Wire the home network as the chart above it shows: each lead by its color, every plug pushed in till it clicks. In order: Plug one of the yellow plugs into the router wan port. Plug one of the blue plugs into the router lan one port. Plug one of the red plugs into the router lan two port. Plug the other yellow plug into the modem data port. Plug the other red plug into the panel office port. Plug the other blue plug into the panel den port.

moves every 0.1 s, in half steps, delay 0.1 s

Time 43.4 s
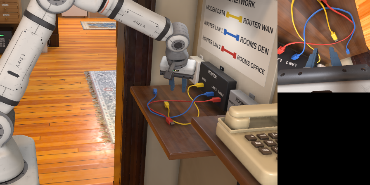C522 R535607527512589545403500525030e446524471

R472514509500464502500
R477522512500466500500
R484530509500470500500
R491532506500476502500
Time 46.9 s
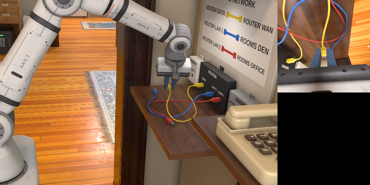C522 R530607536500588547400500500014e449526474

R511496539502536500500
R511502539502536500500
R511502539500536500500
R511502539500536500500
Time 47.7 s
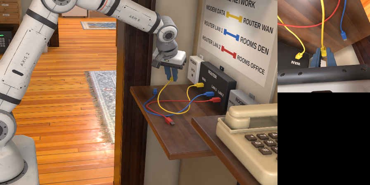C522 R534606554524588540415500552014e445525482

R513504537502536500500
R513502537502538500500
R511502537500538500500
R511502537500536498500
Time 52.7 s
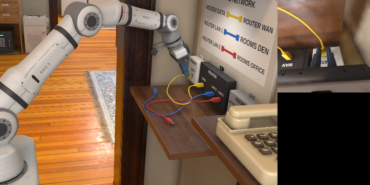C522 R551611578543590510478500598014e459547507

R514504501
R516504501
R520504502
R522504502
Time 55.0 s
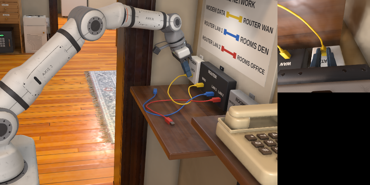C522 R553611579541591509478500598016e461550508

hold
R499502496
R499500496
R495492495
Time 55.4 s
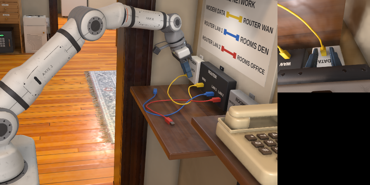C522 R553611579541591509478500598030e461550508

R487482492
R475470479502508500500
R467462461502516500500
R468474441500524500500
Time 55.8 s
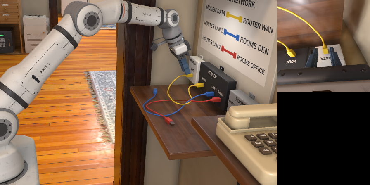C522 R548605575541591507484500599030e456543505

R473494426500532498500
R478506421500536498500
R478506421500538500500
R478506421498538500500
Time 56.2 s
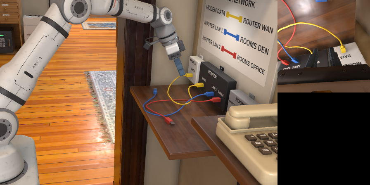C522 R543605559543590497510499600030e449534497

R478508421498538500500
R476506420500536498500
R476506420500536498500
R478506421498536500500
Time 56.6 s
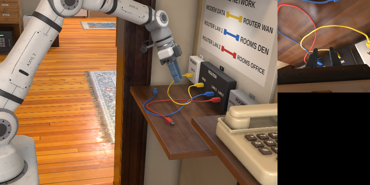C522 R538606542541590485537499593030e444528491

R478506421498538500500
R478506421498538500500
R476506420498536500500
R478508421498536498500
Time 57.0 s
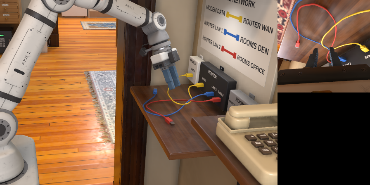C522 R533607525536589473561500579030e441525485

R478508423500538498500
R480508423500538500500
R481512427498536500500
R485522438498532500500
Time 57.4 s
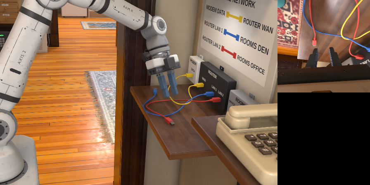C522 R528608508528589463581499559030e439523480

R490532455498530500500
R497534473498522500500
R500528488500512500500
R499516496500506500500
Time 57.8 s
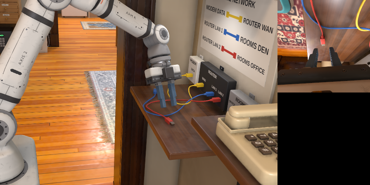C522 R527614502522588459589499545030e442524480

R500508498
hold
hold
R501514496502498502500
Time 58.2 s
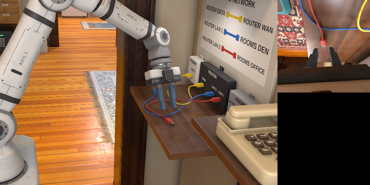C522 R527615502521588458590499544030e443524481

R501530496504498503500
R501540496504498503500
R501542496504498503500
R503536494
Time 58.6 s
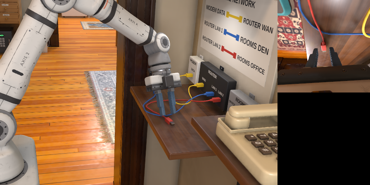C522 R527622502520590460589500545030e445525481

R503526494
R501514496
hold
R500502498
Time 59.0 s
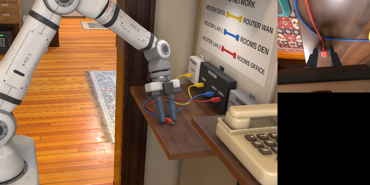C522 R527626501520590461589500545030e446526482

R502502498500500500470
hold
R500502498
hold
hold
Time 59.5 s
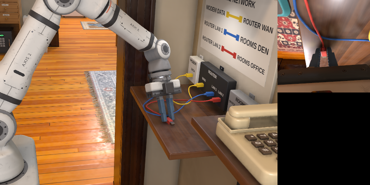C522 R527626501520590460589500545014e446526482

hold
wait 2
R500490498
R502474498500498500500
R507456497500492500500
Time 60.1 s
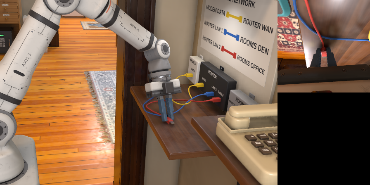C522 R527624501520590460589500545014e445526481

R513446494500484500500
R524458492500474500500
R530480493500468500500
R534494492498464500500
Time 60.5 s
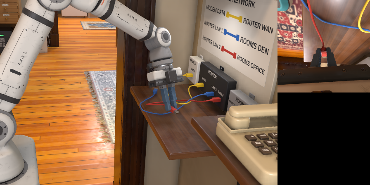C522 R531614500526590464581500558014e442523478

R534498492498462500500
R534498492500464498500
R534498492500464498500
R532498492500462500500
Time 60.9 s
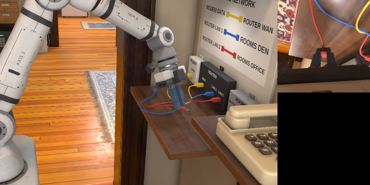C522 R538613499536589472562500578014e442523476

R532500494500462500500
R534500492500464500500
R532500492500464500500
R532500492500464498500
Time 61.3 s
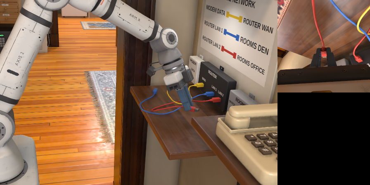C522 R545612498542589483538500592014e443523473

R532498494502464498500
R534498492502462500500
R534500492500462500500
R534500492500462500500
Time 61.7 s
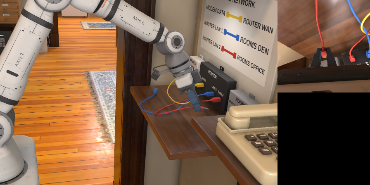C522 R552612497546589496511499599014e446523470

R534498494500464498500
R536502494500466500500
R537504497500470500500
R533504500502478500500
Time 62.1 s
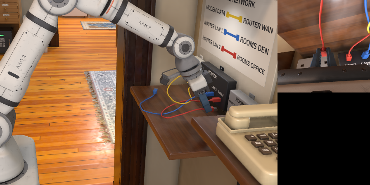C522 R560611496546588508485499599014e451526468

R524504500502486500500
R512504500
R504504499500498498500
hold
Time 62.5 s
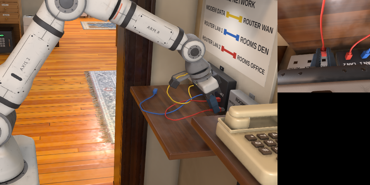C522 R564612497545588512477498597014e454528468

hold
R500502498500500502500
R503502496
R507502495
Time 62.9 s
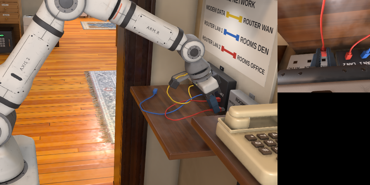C522 R564612497545588512476498597014e454528468

R511504494
R511504496500498502500
R511502496
R511502498
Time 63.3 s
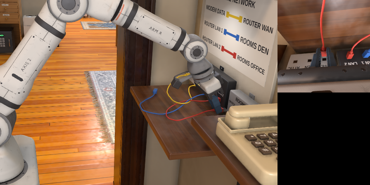C522 R566612497545589513475499597014e456529468

R511504498
R510502500
R513502498
R510502500
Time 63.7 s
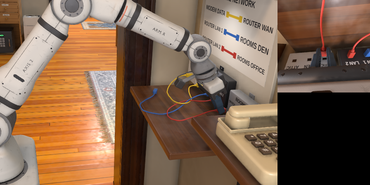C522 R569612497544589513476499597014e458530468

R510504500
R510502500
R510502500
R510502500
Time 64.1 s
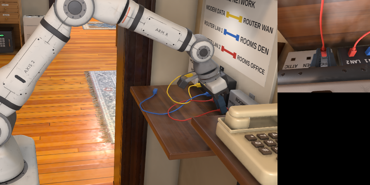C522 R571612497544589513475499597014e460532469

R512502500
R516502501
R514502501
R516502501
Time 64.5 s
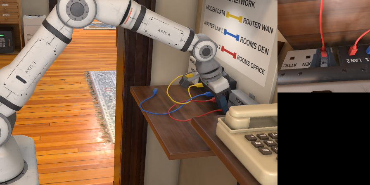C522 R572612498543589512475498597014e461533469

R518504501
R520504502
R516502501
R520502502
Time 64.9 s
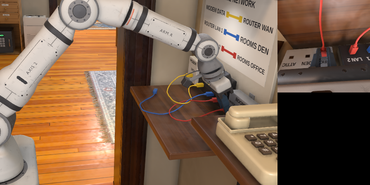C522 R573612498543589512475498597014e462534469

R504504499500500500500
R504504499501500496500
hold
hold
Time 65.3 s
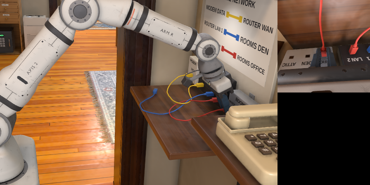C522 R573612498544589512476499597014e462533469

hold
hold
R500502498500500498500
R497502495
hold
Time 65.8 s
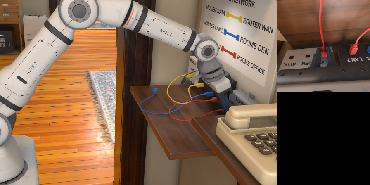C522 R573612498544589512476499597014e461533469

hold
R499500496500500500500
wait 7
R500500498500500500516
hold
hold
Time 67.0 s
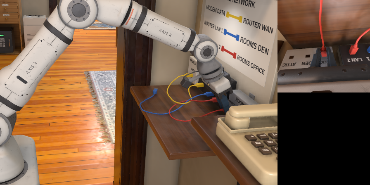C522 R573612498545589512475499597017e461533469

hold
R501504496
R495496495
R485486493
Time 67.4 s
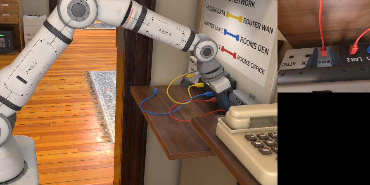C522 R573612498545589512475499597030e461533469

R469474502502496500500
R454464518500488502500
R443472542500478502500
R438492568500468500500
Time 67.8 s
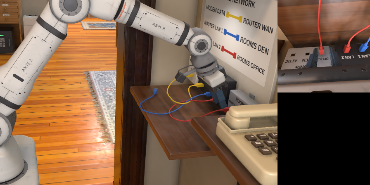C522 R565605500544589515470499595030e452527469

R438506582500462500500
R437508584500460500500
R435508584500460500500
R435508584500462502500
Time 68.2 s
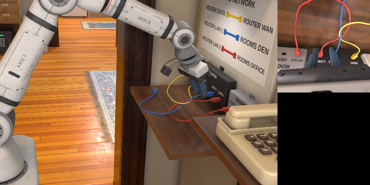C522 R553605516539588525448499585030e447524471

R437508584502462502500
R437508584502460500500
R437508584500460500500
R437508584500462500500
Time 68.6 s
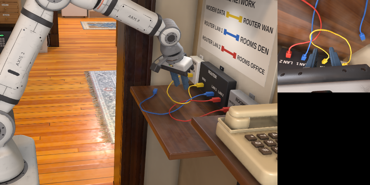C522 R537606537529589536423500563030e442523476

R437508584502462502500
R436508582502460502500
R446518573500462500500
R458530561500466500500
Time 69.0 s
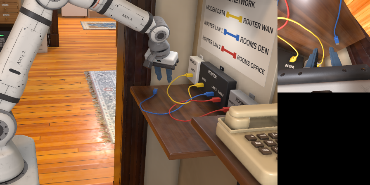C522 R523608556517589543408500538030e440523482

R474536540502474500500
R490534519502482500500
R497522506502490500500
R500510500
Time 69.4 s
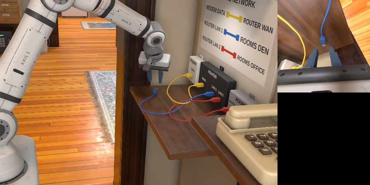C522 R518615564510589545402500522030e443526485

R501504496
hold
hold
R503510496
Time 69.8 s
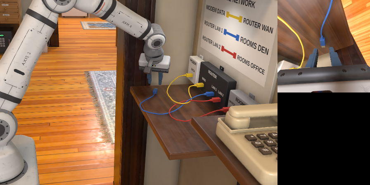C522 R518615564510588546402500521030e443526485

R503522494
R505534495502500500500
R505540497
R502538498
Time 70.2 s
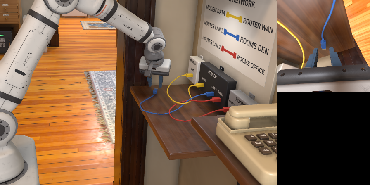C522 R519620563510588546402500521030e446527486

R500530500
R500516500
R500508498
hold
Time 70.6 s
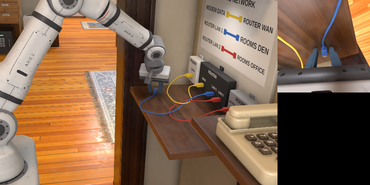C522 R519625564510588546402500521030e447528487

R501502496500500500470
hold
hold
R500502498
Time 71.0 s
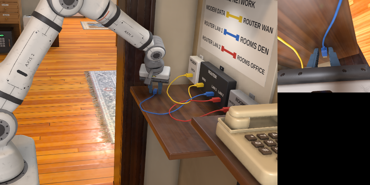C522 R519625563510588546402500521017e447528487

hold
hold
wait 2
R500490498
R500474498
